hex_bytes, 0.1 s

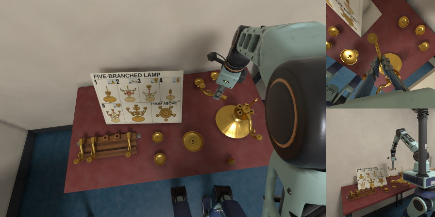R 213 586 340, -1 100 -1, 47 1 89, 11. Base. Camera 814, -4 90 43, 100 4 0

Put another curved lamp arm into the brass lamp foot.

7178C6849802804909FFF800800800
